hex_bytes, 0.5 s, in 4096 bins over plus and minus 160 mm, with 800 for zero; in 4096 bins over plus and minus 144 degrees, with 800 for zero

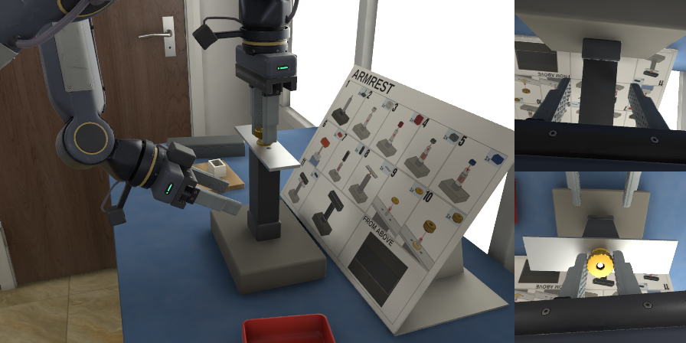R 11 248 686, 0 100 0, -41 0 91, 29. L -49 350 668, 83 50 26, -30 0 95, 66. Base. Camera 467, 0 42 91, 100 0 0

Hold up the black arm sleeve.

7FF8037F07FE7FF4A9FFF8007FC801800800800658800800800
